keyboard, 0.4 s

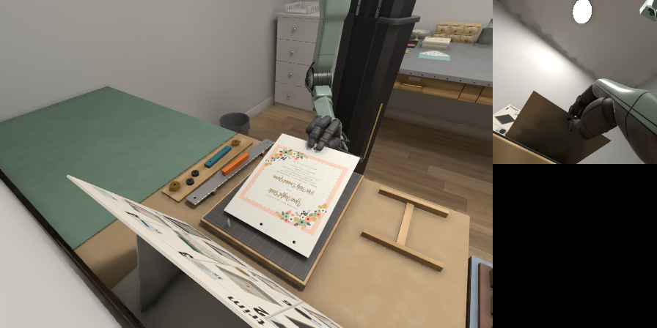R 172 370 534, -60 -3 -80, -3 -100 6, 0, tips 19 47 148, 31 62 150, 7 63 150, -13 51 68. Base. Camera 476, -2 62 78, 100 4 0

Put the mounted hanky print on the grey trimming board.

> f6
